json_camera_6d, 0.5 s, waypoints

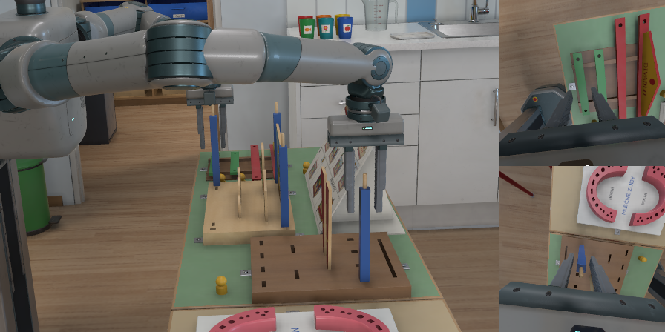R 210 71 1387, 4 95 31, -100 4 0, 39. L -103 -63 2154, 4 95 31, 100 -4 0, 46. Base. Camera 660, -4 -95 -31
{"right": {"position": [0.210, 0.071, 1.387], "rotation": [0.010, 0.312, -0.950, -0.999, 0.037, 0.002], "gripper": 0.039}, "left": {"position": [-0.103, -0.063, 2.154], "rotation": [-0.014, -0.312, 0.950, 0.999, -0.043, 0.001], "gripper": 0.046}, "base": [0.000, 0.000, 0.000]}

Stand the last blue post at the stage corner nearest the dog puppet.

{"right": {"position": [0.211, 0.083, 1.392], "rotation": [0.014, 0.314, -0.949, -0.999, 0.042, -0.001], "gripper": 0.039}, "left": {"position": [-0.103, -0.063, 2.155], "rotation": [-0.014, -0.312, 0.950, 0.999, -0.043, 0.001], "gripper": 0.046}, "base": [0.000, 0.000, 0.000]}
